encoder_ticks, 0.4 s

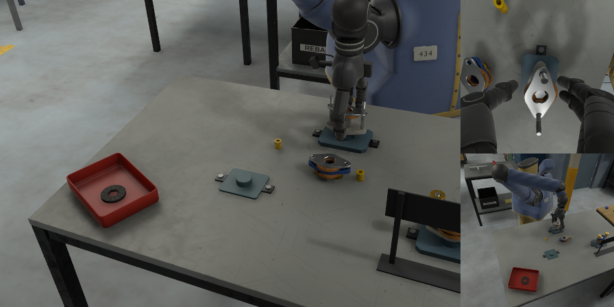R joints 3 134 16 133 -66 43 4, 470 -411 59, 0 1 -100, -81 58 1, 78, tips 0 -48 177, 15 47 178, -15 56 178. Torso joints 371. Base. Camera 1473 -818 773, -80 10 -59, 19 98 -8
2080,3574,2232,3564,1299,2534,2093,78,0,-48,177,15,47,178,-15,56,178,371,0,0,2048

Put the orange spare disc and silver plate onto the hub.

2091,3584,2236,3553,1291,2555,2083,75,0,-49,177,15,48,178,-15,48,178,371,0,0,2048
